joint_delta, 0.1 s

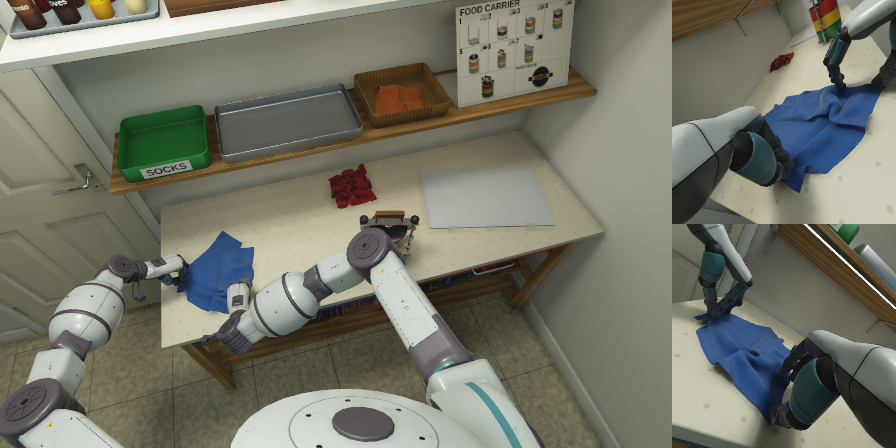R joints 91 1 -118 91 21 -87 120, 663 202 833, 32 -5 -94, 94 -13 33, 52, tips 21 22 153, 30 94 154, 6 94 154. L joints 81 51 -86 61 124 -46 -69, 799 398 836, 3 -5 -100, -55 83 -6, 0, tips 16 -51 153, 29 -57 153, 4 -64 156. Torso joints 530. Base. Camera 49 21 2036, 56 -14 -81, -27 -96 -2

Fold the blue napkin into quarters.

R498498497496496499502504t501496500m500500500 L501499500498500499500500t508472489i500513494m503513493 B500500500
